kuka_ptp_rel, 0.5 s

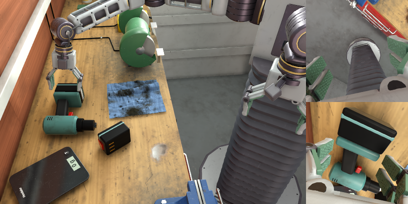R joints 90 91 -100 68 -80 68 -59, 480 -794 112, 25 1 -97, -55 82 -13, 94. L joints 107 19 -87 92 -74 97 -105, 506 -40 329, 0 0 -100, 0 -100 0, 112. Torso joints 429. Camera 1053 -66 807, -64 -36 -67, -49 87 0

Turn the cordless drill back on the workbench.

R: PTP_REL {A1 -10.43, A2 -16.92, A3 11.91, A4 -3.41, A5 -28.66, A6 17.47, A7 13.81}
R: GRIP(61.6)
L: PTP_REL {A1 0.22, A2 0.02, A3 -0.12, A4 0.14, A5 0.17, A6 -0.09, A7 0.12}
